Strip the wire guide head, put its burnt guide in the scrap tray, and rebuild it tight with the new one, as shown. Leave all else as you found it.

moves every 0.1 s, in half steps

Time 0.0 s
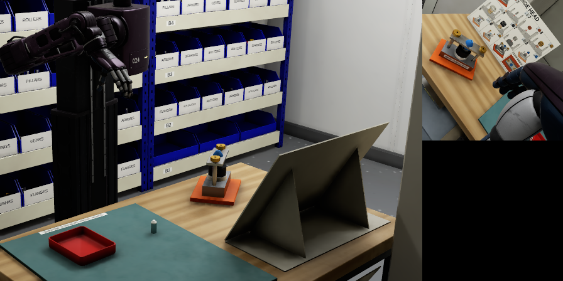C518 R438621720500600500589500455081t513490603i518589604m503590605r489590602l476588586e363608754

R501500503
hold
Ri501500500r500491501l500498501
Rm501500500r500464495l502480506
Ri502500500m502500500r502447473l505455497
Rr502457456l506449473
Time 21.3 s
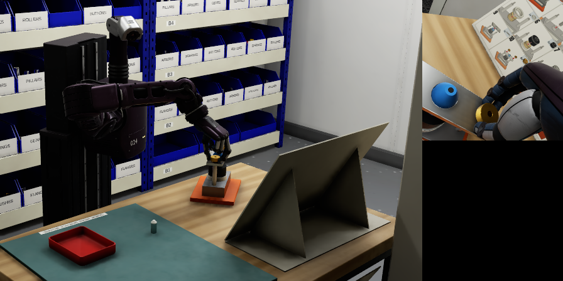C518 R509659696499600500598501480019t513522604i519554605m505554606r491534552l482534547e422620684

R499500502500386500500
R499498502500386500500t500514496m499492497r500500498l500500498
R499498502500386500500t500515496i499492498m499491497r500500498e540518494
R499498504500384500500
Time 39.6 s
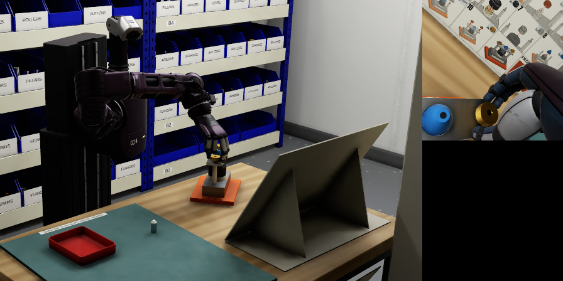C518 R508658696500600501560500420031t513517605i520560606m506561605r492533555l482533550e428612689

R499500502499616502500e580396601
R500496500497608501500e581414605
R500494500498570499500
R499498502498530499500e523482531
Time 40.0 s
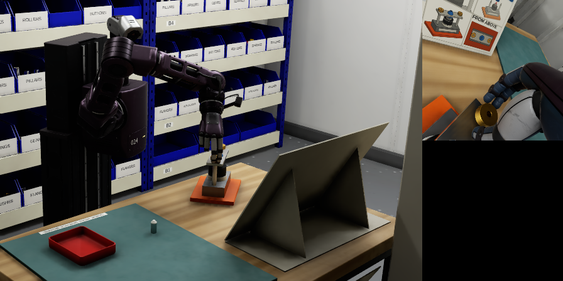C518 R508658696500600500503500400031t513517605i520560606m506561605r492533555l482533550e442595707

hold
hold
R501498504
hold
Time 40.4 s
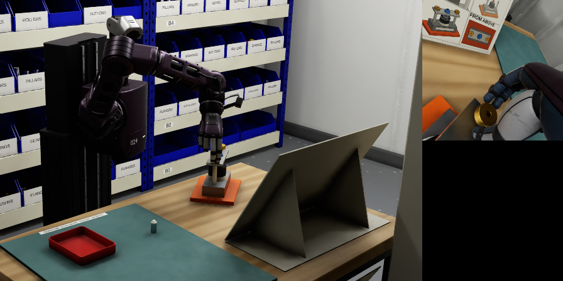C518 R508658696500600500502500400031t513517605i520560606m506561605r492533555l482533550e443594708

hold
R501500504
hold
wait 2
Rt500506500i500493500m500495500
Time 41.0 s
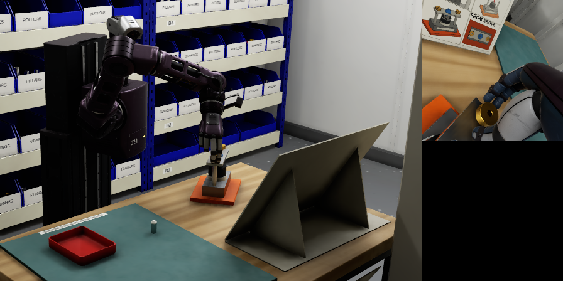C518 R508658696500600500502500400031t513517605i520560606m506561605r492533555l482533550e443594708

R501498503500498500500
R501498503500496500500t500506500i500493500m500494500
R499498502500494500500t500506500i500498500m500494500
R499498502500486500500t500504499i499496499m500498499
